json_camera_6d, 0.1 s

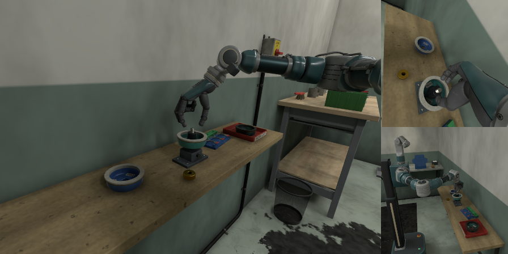R 7 -16 633, -4 95 31, -99 1 -15, 40, tips 14 20 124, 24 74 125, 6 74 125, -10 41 66, -21 39 60. Base. Camera 1165, 5 -95 -31
{"arm": {"position": [0.007, -0.016, 0.633], "rotation": [0.144, 0.310, -0.940, -0.989, 0.006, -0.149], "gripper": 0.040, "thumb": [0.014, 0.020, 0.124], "index": [0.024, 0.074, 0.125], "middle": [0.006, 0.074, 0.125], "ring": [-0.010, 0.041, 0.066], "little": [-0.021, 0.039, 0.060]}, "base": [0.000, 0.000, 0.000]}

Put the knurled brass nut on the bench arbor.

{"arm": {"position": [0.006, -0.013, 0.594], "rotation": [0.222, 0.305, -0.926, -0.975, 0.042, -0.219], "gripper": 0.046, "thumb": [0.015, 0.016, 0.124], "index": [0.024, 0.077, 0.125], "middle": [0.006, 0.078, 0.125], "ring": [-0.010, 0.041, 0.066], "little": [-0.021, 0.039, 0.060]}, "base": [0.000, 0.000, 0.000]}
